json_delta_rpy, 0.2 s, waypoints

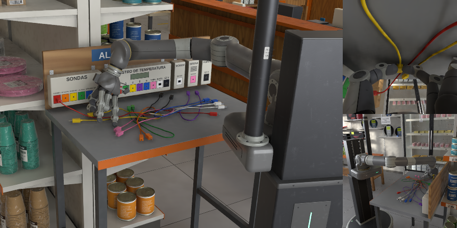R 550 571 11, -21 45 -87, -94 -35 5, 8, tips 0 -17 157, 30 125 156, 0 15 160, -30 117 164. Camera -1175 636 687, 91 -20 -36, -20 -98 4

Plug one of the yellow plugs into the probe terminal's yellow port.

{"arm": {"position": {"x": 5.2, "y": -11.2, "z": 20.8}, "rotation": {"roll": 0.4, "pitch": -0.3, "yaw": -13.0}, "grip": 0.00, "thumb": {"thumb_x": 0.0, "thumb_y": 21.5, "thumb_z": -14.2}, "index": {"index_x": 0.0, "index_y": 5.2, "index_z": -5.2}, "middle": {"middle_x": 0.0, "middle_y": -34.3, "middle_z": -25.4}, "ring": {"ring_x": 0.0, "ring_y": 7.3, "ring_z": -6.4}}}
